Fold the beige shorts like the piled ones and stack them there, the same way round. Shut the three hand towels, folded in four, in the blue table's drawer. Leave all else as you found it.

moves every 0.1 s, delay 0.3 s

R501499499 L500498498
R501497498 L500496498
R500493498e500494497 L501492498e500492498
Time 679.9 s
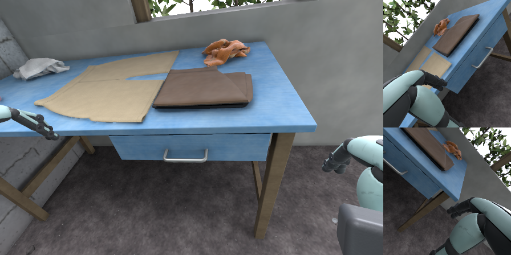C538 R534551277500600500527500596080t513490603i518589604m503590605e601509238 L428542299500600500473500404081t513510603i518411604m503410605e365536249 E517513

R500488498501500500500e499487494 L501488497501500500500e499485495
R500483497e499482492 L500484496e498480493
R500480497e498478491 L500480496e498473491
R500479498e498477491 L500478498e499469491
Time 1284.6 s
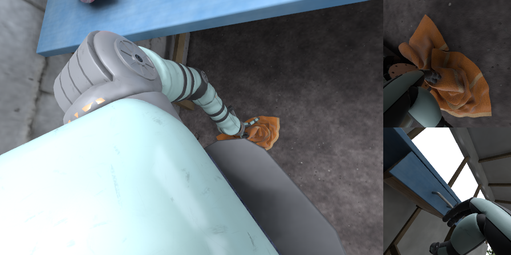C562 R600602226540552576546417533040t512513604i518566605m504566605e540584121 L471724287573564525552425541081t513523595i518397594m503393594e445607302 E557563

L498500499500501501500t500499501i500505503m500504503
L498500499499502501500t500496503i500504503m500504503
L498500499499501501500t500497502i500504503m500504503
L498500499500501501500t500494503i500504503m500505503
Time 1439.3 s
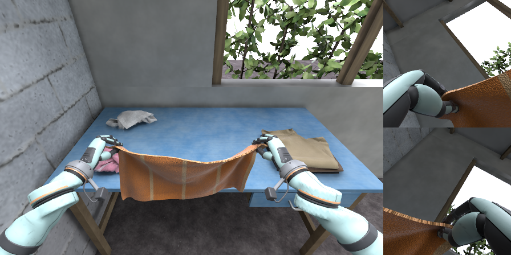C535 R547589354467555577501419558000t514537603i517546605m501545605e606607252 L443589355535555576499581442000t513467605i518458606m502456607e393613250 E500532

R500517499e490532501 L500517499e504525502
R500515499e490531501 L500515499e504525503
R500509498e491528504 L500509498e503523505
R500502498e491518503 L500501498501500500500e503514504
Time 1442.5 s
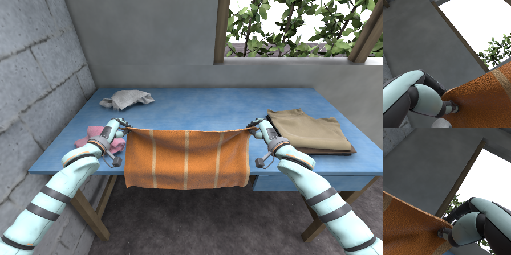C538 R551603379467560573502423564000t514537603i517546605m501545605e592608265 L443603381536560571498577436000t513467605i518458605m502456607e401607268 E500532

R501507520498501499500 L500507521498500500500
R500507521498501500500 L500506520498500500500
R500506521497500500500 L500506520498500500500
R500506521 L500506521498500500500
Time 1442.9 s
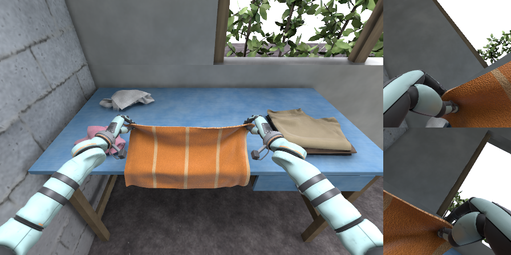C538 R552607388468562571501425566000t514537603i517546605m501545605e590603273 L443607391536563569498574433000t513467605i518458605m502456607e403601276 E500532

R501506521498500500500 L500506521498500500500
R500506521498500500500 L500506521498499500500
R500505520498500500500 L501505520498499501500
R500503515498501500500 L500503515498500501500
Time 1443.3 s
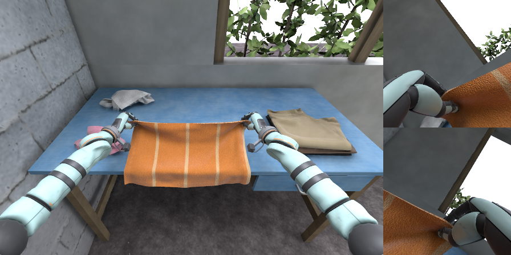C538 R552611399467565569501428569000t514537603i517546605m501545605e586596282 L443611401537565567498572431000t513467605i518458605m502456607e407593286 E500532

R501500509 L499500509
hold
L501497498
R500498498 L501498497
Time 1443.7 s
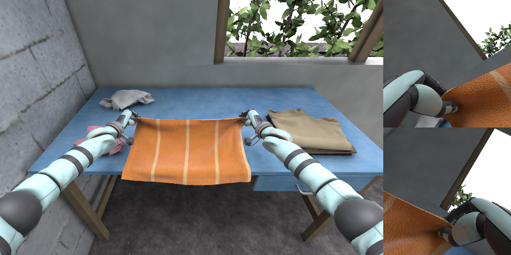C538 R552613406467566567502429570000t514537603i517546605m501545605e580589289 L443614408536566566498571429000t513467605i518458605m502456607e413584293 E500532

hold
hold
hold
hold
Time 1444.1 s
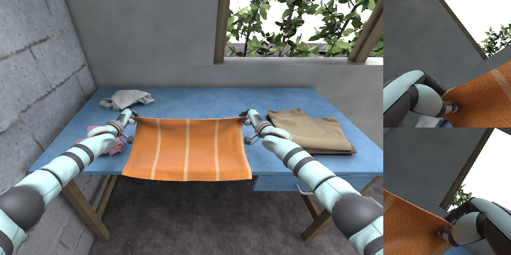C538 R552613406467566567502429571000t514537603i517546605m501545605e580589290 L443614409536567565498571429000t513467605i518458605m502456607e413584294 E500532

hold
L501497496
hold
L500498497
hold
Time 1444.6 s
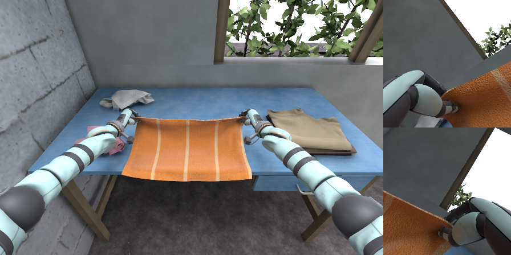C538 R552613406467566567502429571000t514537603i517546605m501545605e580589290 L443614409536567565498571429000t513467605i518458605m502456607e413584294 E500532

hold
hold
B507500500
B520500499
B533500499
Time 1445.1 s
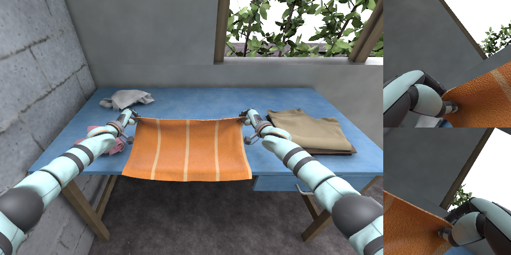C538 R552613406467566567502429571000t514537603i517546605m501545605e580589290 L443613408536567565498571429000t513467605i518458605m502456607e412584294 E500532

B540500499
B540500498
B534500498
B522499499
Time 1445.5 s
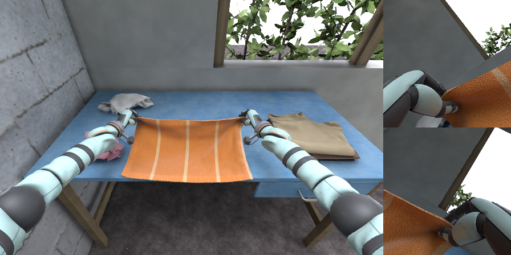C538 R552614407467566567502429571000t514537603i517546605m501545605e579588291 L443614409536567565498571429000t513467605i518458605m502456607e413584295 E500532

hold
hold
hold
hold
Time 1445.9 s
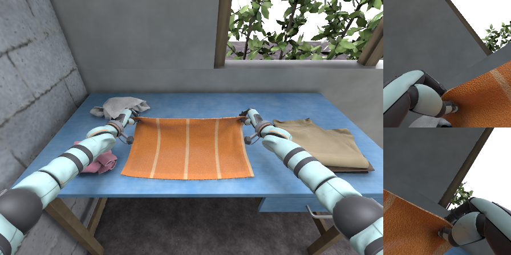C539 R552614405468567567502429571000t514537603i517546605m501545605e581589286 L443614407536567565498570429000t513467605i518458605m502456607e412584290 E500532

hold
hold
hold
hold
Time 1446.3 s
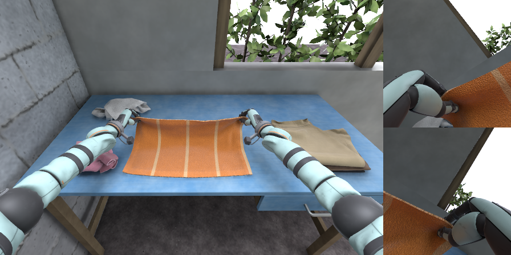C538 R552614407468566567502429571000t514537603i517546605m501545605e580588290 L443614409536567565498571429000t513467605i518458605m502456607e413584294 E500532

hold
hold
hold
hold
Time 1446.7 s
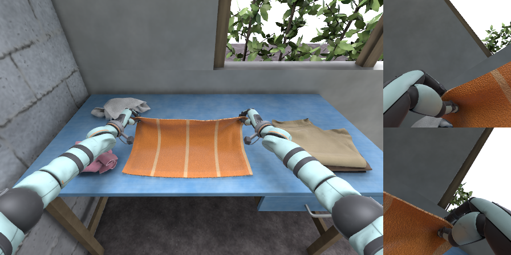C538 R552613406467566568502429570000t514537603i517546605m501545605e580589290 L443613408536567566498571429000t513467605i518458605m502456607e412584294 E500532

hold
L500497497
hold
hold
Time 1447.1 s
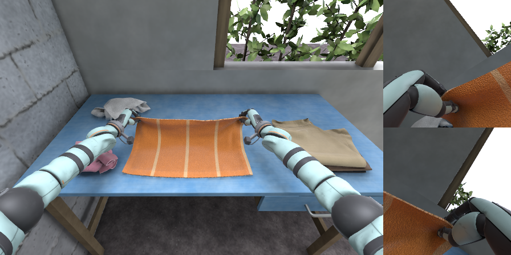C538 R552614406467566567502429571000t514537603i517546605m501545605e580589289 L443614408536567565498571429000t513467605i518458605m502456607e412584293 E500532

R499501497 L500501496
R498505495 L499505495
R497508492499500500500 L498508492
R496510491 L497510489499500500500
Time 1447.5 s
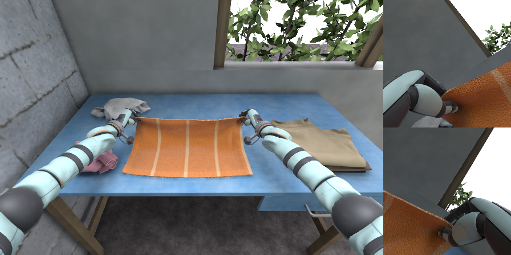C538 R552614406467566567502429571000t514537603i517546605m501545605e580589289 L443614408536567565498571429000t513467605i518458605m502456607e412585293 E500532

R496510490499499500500 L497510488
R497508488 L498508488499499500500
R499505487 L500504487
R499501487499500500500 L501502486
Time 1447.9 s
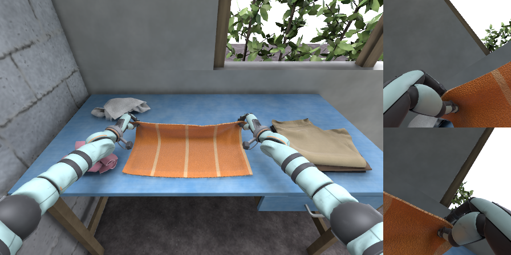C538 R550619403467567566502430572000t514537603i517546605m501545605e580593287 L442619405536567565498570428000t513467605i518458605m502456607e410588290 E500532

R500500486 L500500486499500500500
R500500485499500500500 L500499485
R500499484 L501499483499500499500
R500499483499500500500 L501499483
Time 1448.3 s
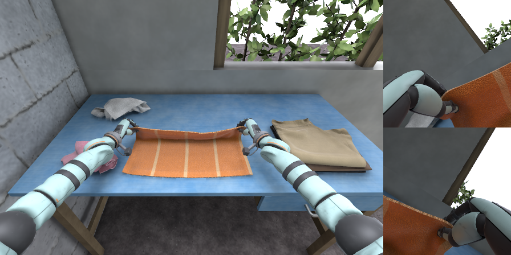C538 R550621398467568565501431572000t514537603i517546605m501545605e583598282 L441621400535568564499569428000t513467605i518458605m502456607e407594285 E500532

R500499483 L500499483499501500500
R500499483499500500500 L500499483
R499500484 L500500484499500500500
R500501484 L500500484
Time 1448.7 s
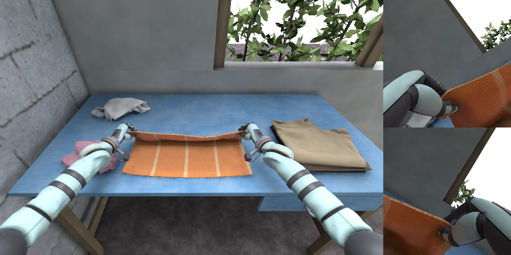C538 R550621391467569565501432573000t514537603i517546605m501545605e586603276 L441621393535569563499568426000t513467605i518458605m502456607e404600278 E500532

R500502484 L501501484
R500501485 L501502484
R500502485 L500502485
R500503485 L500502485
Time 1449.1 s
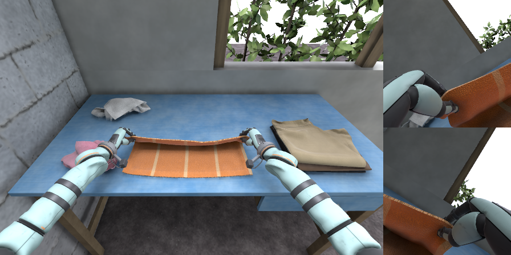C538 R550622384468570564501433574000t514537603i517546605m501545605e588607269 L441622386535570562499567426000t513467605i518458605m502456607e402605272 E500532

R500503485 L501503485
R500503486 L501504486
R500502489 L500502489
R500501492 L500501492
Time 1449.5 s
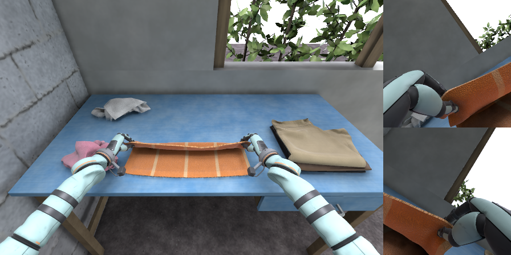C538 R550624378467570564501433574000t514537603i517546605m501545605e589610264 L441624380535570562499567426000t513467605i518458605m502456607e402609266 E500532

R500500496
hold
hold
R500498499499500500500
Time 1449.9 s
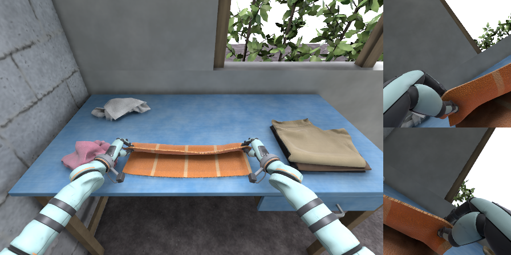C538 R550625375467570564501433574000t514537603i517546605m501545605e589612261 L441625377535570562499567426000t513467605i518458605m502456607e401610263 E500532

hold
L500498500
L500498501
L500498500
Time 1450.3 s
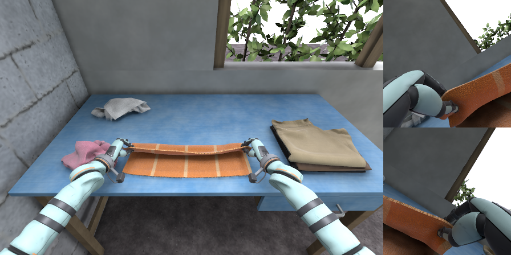C538 R550625375467570563501433574000t514537603i517546605m501545605e589612261 L441625377535570562499567426000t513467605i518458605m502456607e401610263 E500532

hold
hold
hold
hold
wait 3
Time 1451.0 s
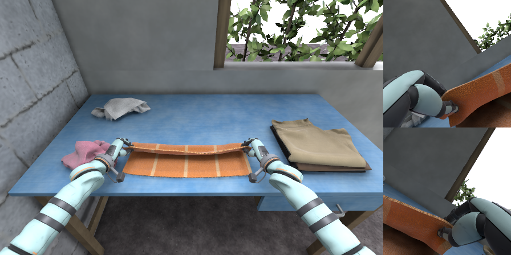C538 R550625375467570563501433574000t514537603i517546605m501546605e589612261 L441625377535570562499567426000t513467605i518458605m502456607e401610263 E500532

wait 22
R500500497 L500499496
R500501494501500500500 L500501494
R500502491 L500502491501500500500
R500503490501500500500 L500503489
R500504490 L500504489501500500500
R500504490501500500500 L500504489502500500500
R500505490502500500500 L500505490
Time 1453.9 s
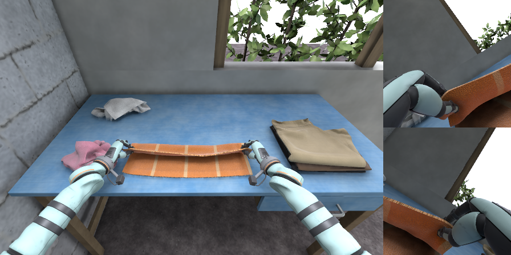C538 R549626372467569564501432574000t514537603i517546605m501545605e589614257 L441626374535569563499568426000t513467605i518458605m502456607e401612260 E500532

R500505489 L501505491501500500500
R500505490501500501500 L501505491502500500500
R501505490502500500500 L500505491
R500506490502500500500 L500506492502500500500
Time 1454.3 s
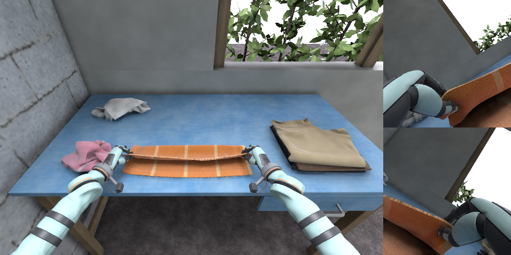C538 R549629368467568566501431572000t514537603i517546605m501545605e588617253 L441629370535568564499569428000t513467605i518458605m502456607e402615255 E500532

R500506490502500500500 L500506493
R500506490502500500500 L500506493502500500500
R500506491502500500500 L500505494502501500500
R500505493502500500500 L500504495502501500500
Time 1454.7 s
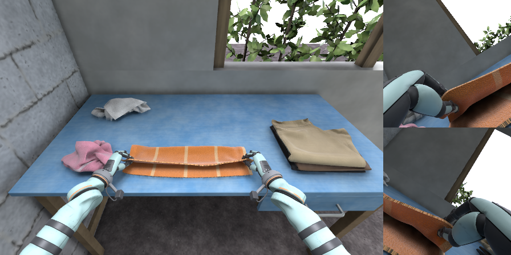C538 R549632364467566567501429571000t514537603i517546605m501545605e587619248 L441632367535566566499571430000t513467605i518458605m502456607e403617252 E500532

R500503496 L500503497
R500500498
L500499499
hold
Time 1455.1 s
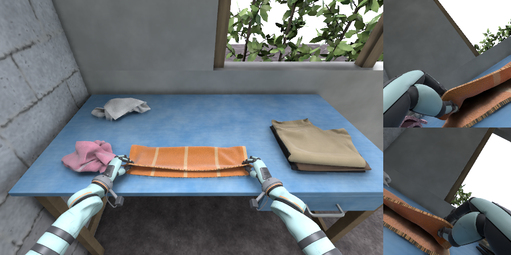C538 R549635361467564569501427568000t514537603i517546605m501545605e585621245 L441635365536564568498573432000t513467605i518458605m502456607e403617250 E500532

hold
hold
hold
R500499500
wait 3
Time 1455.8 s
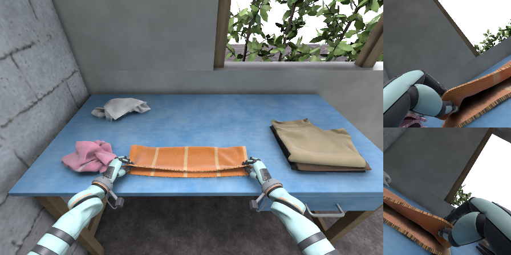C538 R549635361467564569501427568000t514537603i517546605m501545605e585621245 L441635365536564568499573432000t513467605i518458605m502456607e403617250 E500532

R500496501t504532479i498474485m504489493 L500496501t505460474i497526484m502515490
R500494503t502519490i499484492m503494496 L500494503t503473487i498516492m502510494
R500494505t499496500i500502499m501504499 L500493504t500496497i500498499m501497498
R500493505501500500500t498493502i500502500m498502500 L500493504t499499499i500498499m500500498
R500493504t497486502i499508500m499507500 L500493504t498504499i500493499m498494498
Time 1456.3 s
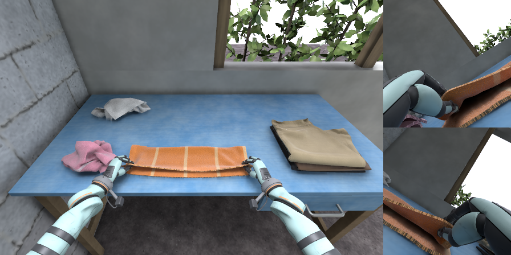C538 R549634362467564569501427568000t515537603i518546606m505546605e585620246 L441634366536564568499573432000t514467605i518457606m504456607e403617251 E500532

R501494503t498490502i500504500m500504501 L500494504t499502499i500497499m499498499
R500493503t499490500i500508500m500507500 L500494504t499507499i499491499m499492499
R500493504t500499500i500501500m500501500 L500493503t500504500i500496500m500497500
R500494503t500495500i500505500m500505500 L501494502t500508501i500493501m500493501
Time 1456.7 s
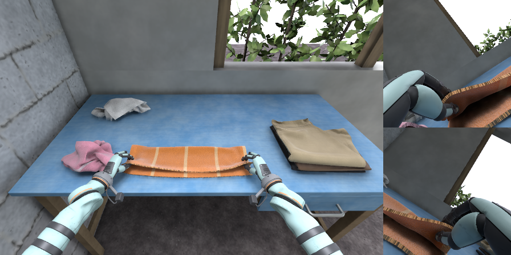C538 R549632364467564570501427568013t513527605i518552605m503552605e586620248 L441632368536564568499573432006t513470604i518452605m503451605e403616253 E500532

R500496501t500491500i500509500m500509500 L501495502t500511501i500490501m500490501
R500497500t500485500i500515500m500515500 Lt500515500i500486500m500485500
Rt500485500i500515500m500515500 Lt500517500i500483500m500483500
hold
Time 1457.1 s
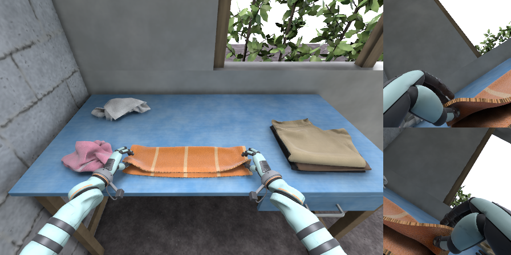C538 R549630366467564570501427568024t512521605i518558605m503558605e586619250 L441630370536564568498573432021t513477605i518444605m503444605e403615255 E500532

hold
hold
hold
hold
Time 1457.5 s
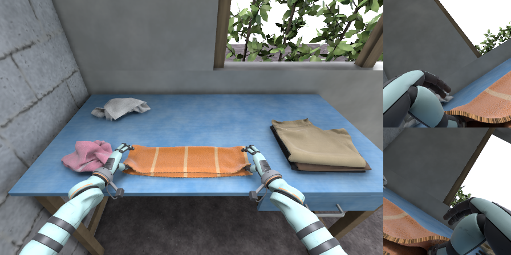C538 R549630366467564570501427568052t512507605i518572605m503572605e586619250 L441630370536564568498573432053t512493605i518428605m503428605e403615255 E500532

hold
R501498497 L499498496
R502498494 L498498493
R504498490 L498498491
R504498488 L498497489
R504497488 L498498488
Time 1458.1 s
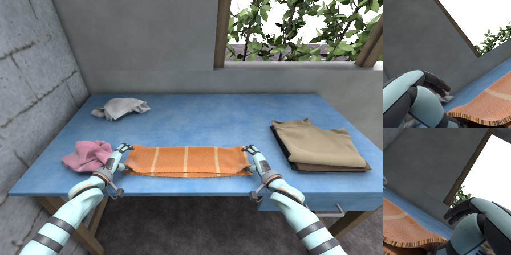C538 R549630365467564570501427568054t512506605i518572605m503572605e586619249 L440630369536564568498573431054t512494605i518427605m503428605e402616253 E500532

R504498488 L498497488
R503497488 L498497488
R502496488 L499496488
R502495488 L499495488
